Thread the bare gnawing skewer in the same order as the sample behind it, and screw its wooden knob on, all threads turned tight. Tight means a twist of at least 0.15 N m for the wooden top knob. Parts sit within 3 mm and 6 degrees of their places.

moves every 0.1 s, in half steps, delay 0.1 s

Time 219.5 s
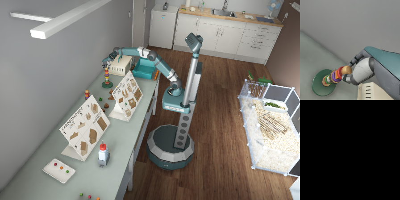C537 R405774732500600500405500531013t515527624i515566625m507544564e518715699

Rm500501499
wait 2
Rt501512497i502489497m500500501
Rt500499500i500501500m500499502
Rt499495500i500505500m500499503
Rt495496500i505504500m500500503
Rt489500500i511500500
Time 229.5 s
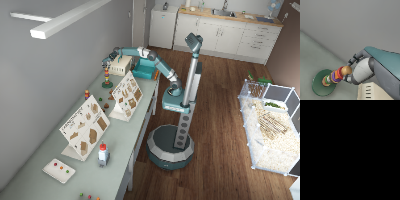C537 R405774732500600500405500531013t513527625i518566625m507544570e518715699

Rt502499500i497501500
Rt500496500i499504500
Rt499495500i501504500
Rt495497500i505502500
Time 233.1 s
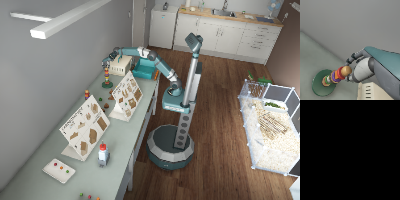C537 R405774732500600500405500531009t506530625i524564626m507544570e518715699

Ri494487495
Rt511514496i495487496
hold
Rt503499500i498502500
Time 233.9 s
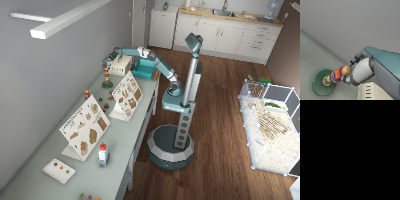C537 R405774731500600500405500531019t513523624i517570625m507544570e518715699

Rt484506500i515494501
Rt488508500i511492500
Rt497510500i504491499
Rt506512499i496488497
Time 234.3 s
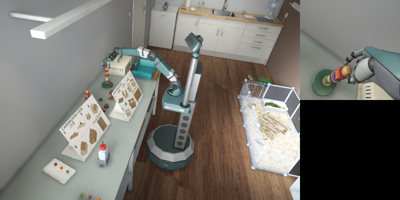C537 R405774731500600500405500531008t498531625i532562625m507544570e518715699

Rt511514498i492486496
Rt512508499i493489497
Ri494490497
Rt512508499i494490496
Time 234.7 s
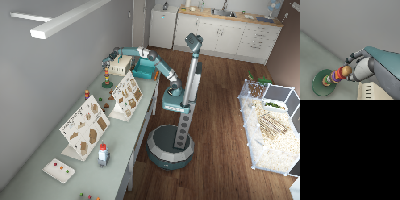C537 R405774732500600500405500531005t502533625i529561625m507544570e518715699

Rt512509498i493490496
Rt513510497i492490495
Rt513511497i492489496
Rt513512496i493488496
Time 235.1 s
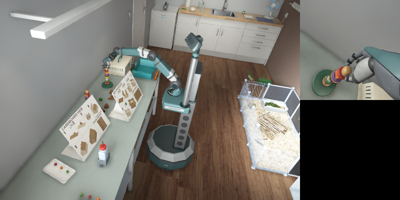C537 R405774732500600500405500531011t507529625i523564625m507544570e518715699

Rt512514496i495487496
Ri497486496
Rt503500500i498501500
Rt501497499i499504499
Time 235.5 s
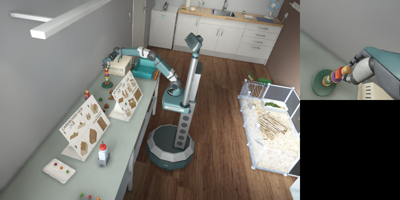C537 R405774732500600500405500531014t515527625i515567626m507544570e518715699

Rt500496499i500504499
Rt497497500i504503500
Rt490500500i510500500
Rt485505500i515495500
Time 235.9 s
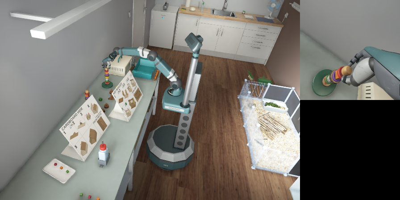C537 R405774731500600500405500531019t511523625i520571625m507544570e518715699

Rt485508500i513492500
Rt493509500i507491500
Rt502511499i498489498
Rt510514499i493487497
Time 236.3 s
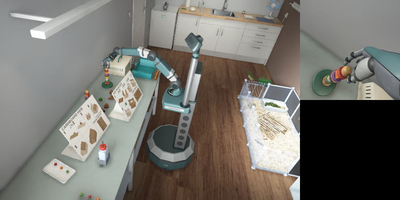C537 R405774732500600500405500531004t499533625i532560625m507544570e518715699

Rt511513498i492487496
Rt512508499i493490497
Rt512508499
Rt513508498i493490496
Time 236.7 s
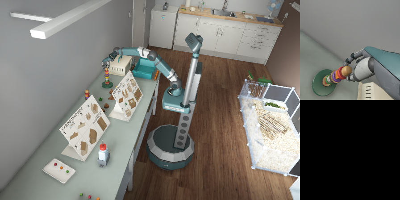C537 R405774731500600500405500531005t502532625i528561626m507544570e518715699

Rt513510497i493490495
Rt513511497i493489495
Rt513512496i494488495
Rt512513496i495487496
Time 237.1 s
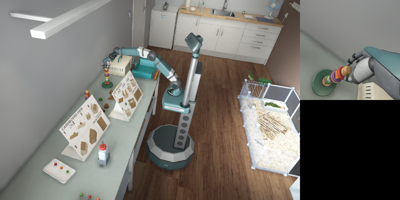C537 R405774732500600500405500531011t509528625i522565625m507544570e518715699

Ri496487496
Rt508515496i497486496
Rt502498500i497502500
Rt501495500i499505500
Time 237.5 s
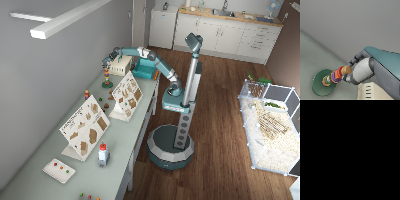C537 R405774732500600500405500531014t515526625i515567625m507544570e518715699

Rt498496500i502504500
Rt492498500i507501500
Rt486503500i513497500
Rt485507500i515493500
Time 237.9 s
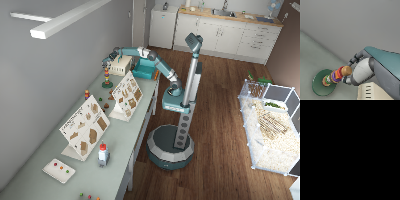C537 R405774731500600500405500531019t507523625i522569626m507544570e518715699

Rt489509499i510492499
Rt499511499i502491499
Rt508513499i495488497
Rt511514498i492486496
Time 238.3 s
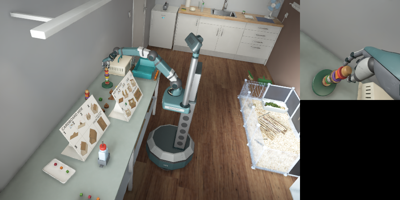C537 R405774732500600500405500531003t500534624i531560625m507544570e518715699

Rt512508500i493490497
hold
Rt513508499i494490496
Rt512509498i493490496
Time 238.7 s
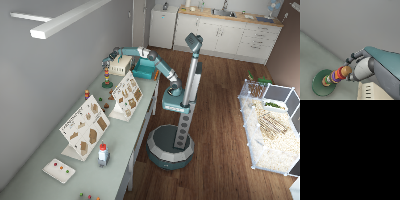C537 R405774732500600500405500531006t502532625i528561626m507544570e518715699

Rt513510496i492489495
Rt513511496
Rt513513496i494488496
Rt511514496i495487496
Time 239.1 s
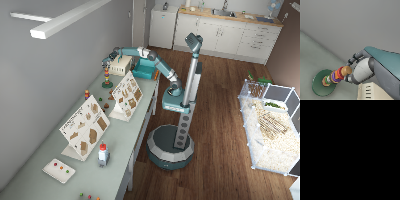C537 R405774732500600500405500531012t510528625i520565626m507544570e518715699

Rt510515496
Rt503499499i498501499
Rt501496499i500504499
Rt499496500i500504500
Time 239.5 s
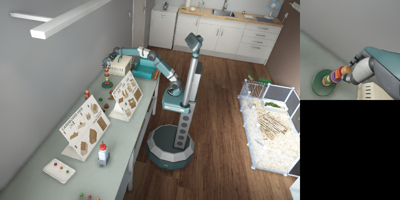C537 R405774732500600500405500531016t515525624i515568625m507544570e518715699

R500500500t495498500i505502500
Rt488501500i511499500
Rt484506500i515494500
Rt486508500i513492500
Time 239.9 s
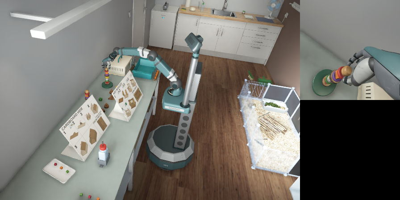C537 R405774732500600500405500531017t504525625i526568625m507544570e518715699

Rt495509500i505491500
Rt505512499i497489498
Rt511514498i492486496
Rt512509500i493489497
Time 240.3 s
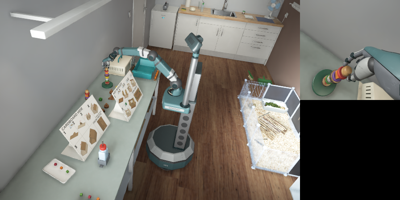C537 R405774732500600500405500531003t500534624i531560625m507544570e518715699

Rt512508500
Rt512508499i493490496
Rt512509498i493490496
Rt512510497i492490495
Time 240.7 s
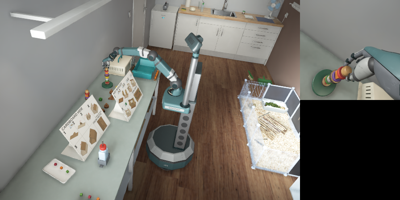C537 R405774732500600500405500531007t503531625i527562626m507544570e518715699

Rt513511496i492489495
Rt513512496i493488495
Rt512514496i495487496
Rt510515496i497486496
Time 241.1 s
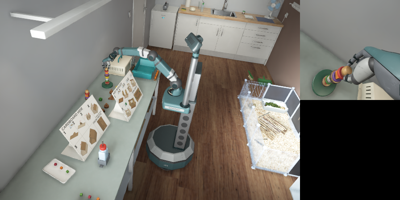C537 R405774732500600500405500531013t512527625i518566625m507544570e518715699

Rt503500500i497500500
Rt502497499i499503500
Rt500496499i500504499
Rt498497499i503503499
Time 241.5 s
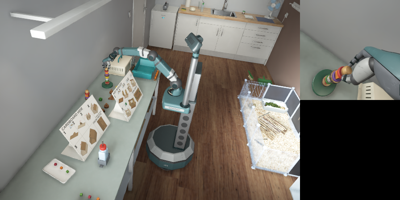C537 R405774732500600500405500531017t515524624i515569625m507544570e518715699

Rt491499500i508500500
Rt486504500i514496500
Rt484508500i514493500
Rt491509500i509492500
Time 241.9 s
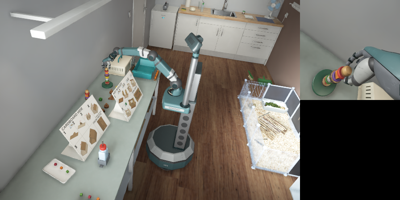C537 R405774732500600500405500531014t501526624i529566625m507544570e518715699

Rt500511500i500490499
Rt509513499i494487497
Rt511513498i492486496
Rt512508500i493490497
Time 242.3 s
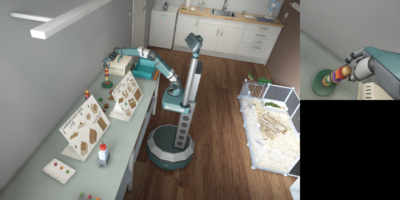C537 R405774732500600500405500531002t500535624i530559625m507544570e518715699

Rt512507499
Rt513508499i493490496
Rt513509497i493490495
Rt513510497i493489495
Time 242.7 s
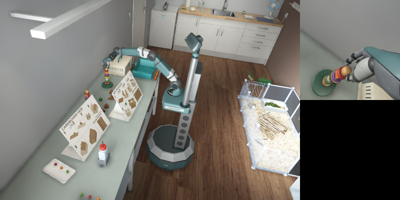C537 R405774732500600500405500531008t504530625i526563626m507544570e518715699

Rt513512496i493488495
Rt512513496i494488496
Rt511514496i495487496
hold
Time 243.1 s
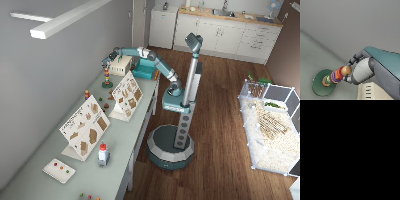C537 R405774732500600500405500531013t513527625i517566625m507544570e518715699

Rt503499500i498502500
Rt501496500i500505500
Rt499496500i501504500
Rt494498500i506502500
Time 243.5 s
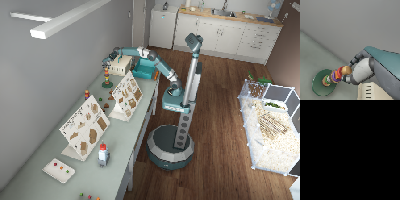C537 R405774731500600500405500531018t515524625i516570625m507544570e518715699

Rt487502500i512498500
Rt484506500i515494500
Rt488509499i511492499
Rt497510499i504491499
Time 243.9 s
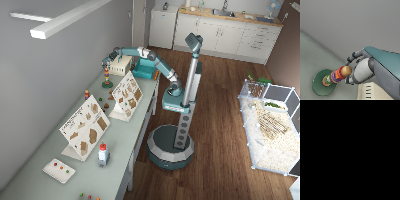C537 R405774732500600500405500531012t499528625i531565625m507544570e518715699

Rt506512499i496488498
Rt510514499i492486497
Rt512508500i493489497
Rt512508499i494490496
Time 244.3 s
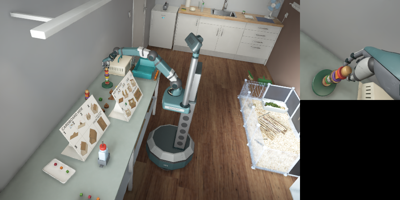C537 R405774731500600500405500531003t500534625i529560626m507544570e518715699

Ri494490496
Rt513509498i493490496
Rt513510497i492490495
Rt513511496i492489495
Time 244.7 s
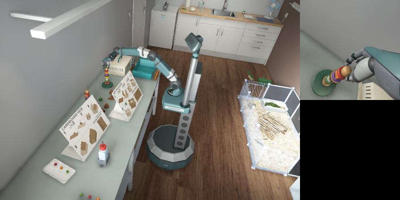C537 R405774732500600500405500531009t505530625i525563626m507544570e518715699

Rt513512496i494488495
Rt511514496i495487496
Rt510515496
Rt503500500i497501500
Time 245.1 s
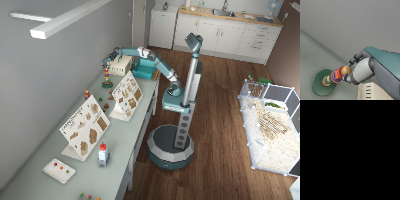C537 R405774732500600500405500531013t514527625i516566625m507544570e518715699

Rt501497500i499503500
Rt500496499i500504499
Rt496497499i503503499
Rt490500500i510500500
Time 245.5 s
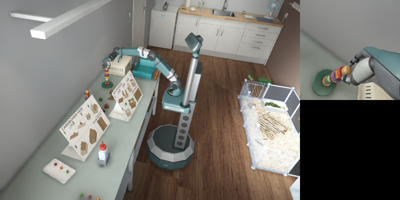C537 R405774731500600500405500531019t514523624i516570625m507544570e518715699

Rt485505500i514495501
Rt486508500i514492500
Rt493509500i507491500
Rt502511499i498490498
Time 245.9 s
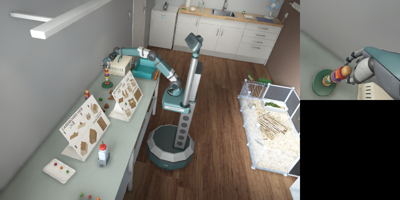C537 R405774732500600500405500531009t498530625i532563625m507544570e518715699

Rt510514499i493487497
Rt510513498i492487496
R500500500t512508500i494490497
Rt512508499i493490496
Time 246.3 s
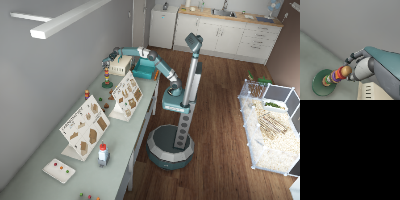C537 R405774731500600500405500531003t500534624i529560625m507544570e518715699

Rt513508498
Rt513509497i493490495
Rt513511496i493489495
Rt513512496i493489495
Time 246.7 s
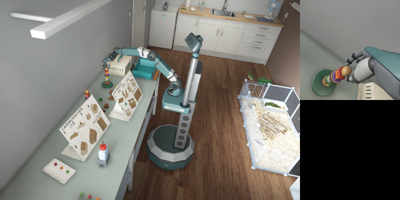C537 R405774732500600500405500531010t506529624i524564625m507544570e518715699

Rt513513496i494488496
hold
Rt509515496i498486496
Rt502498500i498502500
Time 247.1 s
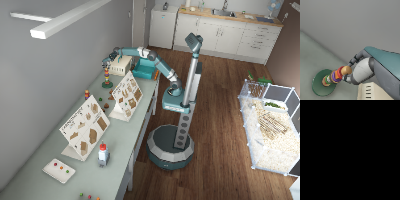C537 R405774732500600500405500531013t514527625i516566625m507544570e518715699

Rt501495500i499505500
Rt498496500i502504500
Rt493499500i508501500
Rt486503500i513497500
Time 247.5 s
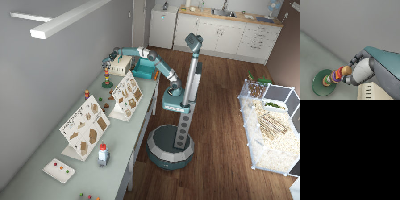C537 R405774731500600500405500531019t512523625i518570625m507544570e518715699

Rt484507500i514493500
Rt490508500i510492500
Rt499510499i502491499
Rt508513499i495488497
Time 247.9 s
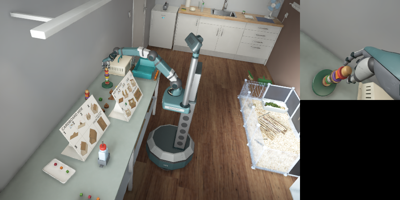C537 R405774731500600500405500531007t498531625i532562625m507544570e518715699

Rt511514498i492486496
Rt512508500i493490497
Rt512508499
Rt512508499i493490496
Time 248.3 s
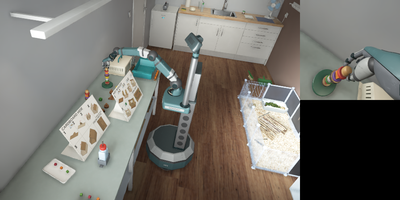C537 R405774731500600500405500531005t502532625i529561626m507544570e518715699

Rt512510498
Rt513511497i493489495
Rt513512496i493489495
Rt513513495i493488495
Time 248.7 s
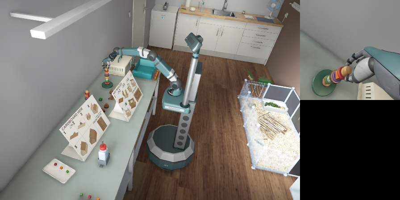C537 R405774732500600500405500531011t507528625i522564626m507544570e518715699

Ri495487496
Rt509515496i497486496
Rt503499500i498501500
Rt501496500i499504500
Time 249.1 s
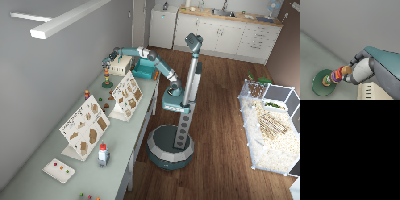C537 R405774732500600500405500531014t515526625i515566625m507544570e518715699

Rt500496500i501505500
Rt495498500i505502500
Rt488501500i511499500
Rt484506500i514494500
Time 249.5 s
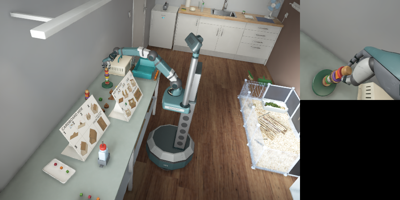C537 R405774731500600500405500531019t510523625i521570626m507544570e518715699

Rt486508500i513492500
Rt495509499i505491499
Rt505512499i497489498
Rt511514498i492486496
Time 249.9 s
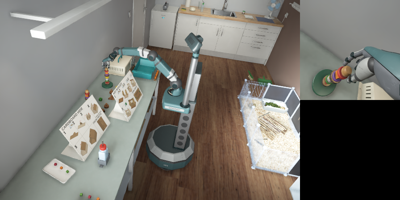C537 R405774731500600500405500531004t499533624i531560625m507544570e518715699

Rt512509500i493489497
Rt512508500i494490497
Rt512508499i494490496
Rt512509498i493490496
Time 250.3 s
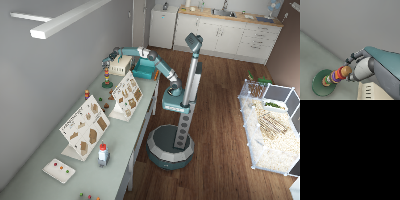C537 R405774732500600500405500531005t502532625i528561626m507544570e518715699

Rt513510497i493490495
R502502501t513511496i493489495
Rt513512496i493488495
Rt512513496
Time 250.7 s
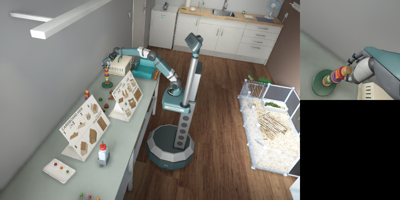C537 R405774732500600500405500531011t509528625i521565625m507544570e518715699

Rt510514496i496486496
Rt503500500i497500500
Rt501497500i498503500
Rt500496500i500504500
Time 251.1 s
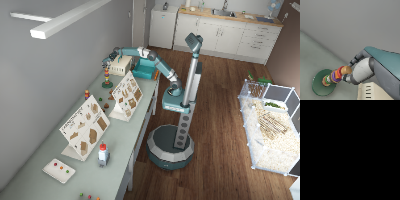C537 R405774732500600500405500531016t515525625i515568626m507544570e518715699

R500500500t498497499i503503499
Rt492499500i509500500
Rt486504500i514496500
Rt484508500i514493500
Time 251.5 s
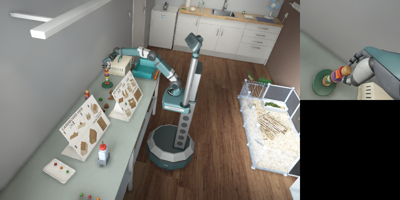C537 R405774732500600500405500531018t507524625i524569625m507544570e518715699

Rt490509500i508492500
Rt500511499i500490499
Rt509514499i494487497
Rt511514498i492486496
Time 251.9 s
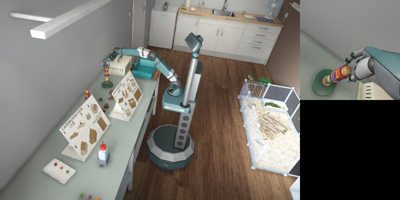C537 R405774732500600500405500531003t499534625i531560625m507544570e518715699

Rt512508500i493490497
Rt512507499
Rt513508499i494490496
Rt513509497i493490495
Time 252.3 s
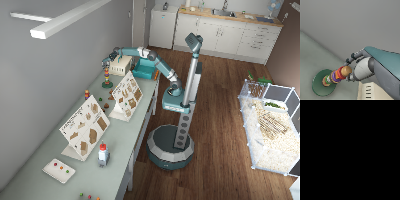C537 R405774732500600500405500531006t502532625i528561626m507544570e518715699

Rt514510497i493489495
Rt514511496i493489495
Rt513513496i494488496
Rt511514496i495487496
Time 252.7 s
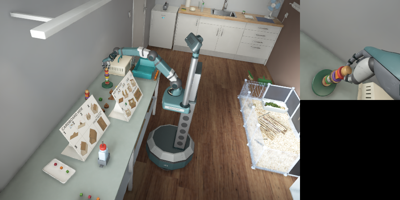C537 R405775732500600500405500531012t510528625i520566625m507544570e518715699

Rt509515496
Rt503498500i498502500
Rt501495499i500504500
Rt499496500i501504500
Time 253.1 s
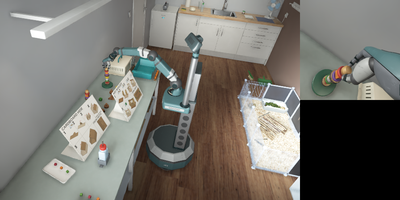C537 R405774732500600500405500531016t515525625i515569626m507544570e518715699

Rt494498500i506502500
Rt488502500i512498500
Rt485507500i515494500
Rt488509500i511492500
